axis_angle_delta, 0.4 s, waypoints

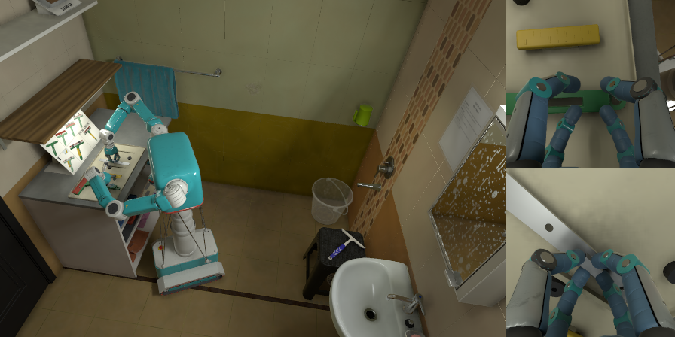R 364 -415 26, 0 0 -100, -87 49 -1, 20, tips 0 -17 123, 11 0 123, 0 17 123, -10 0 123. L 386 -177 62, -30 -49 -82, -91 -13 40, 32, tips 0 23 123, 23 0 123, 0 -23 123, -23 0 123. Base. Camera 134 1413 1541, -30 -67 -68, -94 34 7

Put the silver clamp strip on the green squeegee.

right position: 0.6 0.6 3.4; rotation: 0.02 -0.10 1.00 1.5; gripper: 0.6; thumb: 0.0 0.9 -0.4; index: -1.3 0.0 -0.8; middle: 0.0 -1.4 -0.7; ring: 1.3 0.0 -0.8
left position: 0.0 0.0 0.0; gripper: 3.2; thumb: 0.0 0.0 0.0; index: 0.0 0.0 0.0; middle: 0.0 0.0 0.0; ring: 0.0 0.0 0.0
base: 0.0 0.0 0.0
